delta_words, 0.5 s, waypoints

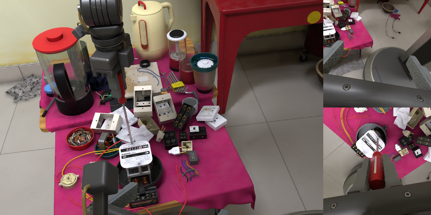R -144 519 667, 0 100 0, 32 0 95, 20. L -19 380 250, 39 49 78, 91 -5 -42, 110. Camera 808, -6 66 75, 100 9 0

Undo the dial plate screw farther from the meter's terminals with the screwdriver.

R up 6 ccw 9 close 20 L right 0
